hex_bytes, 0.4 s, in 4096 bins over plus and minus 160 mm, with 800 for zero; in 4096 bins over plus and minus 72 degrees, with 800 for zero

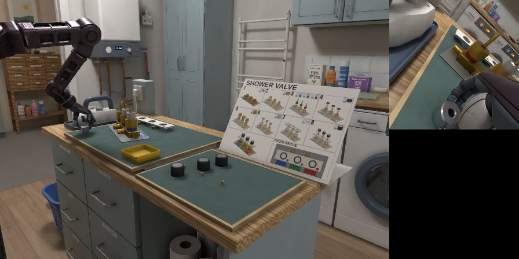R -484 332 1241, 0 100 0, 86 0 51, 29, tips 13 19 104, 20 60 105, 5 61 105, -8 34 52, -17 33 47. Base. Camera 372, 0 27 96, 100 0 0

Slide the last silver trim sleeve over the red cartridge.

8038047C6800800800D397F980F7FE8008008008008008008027FD7DE7F38017DD800800800
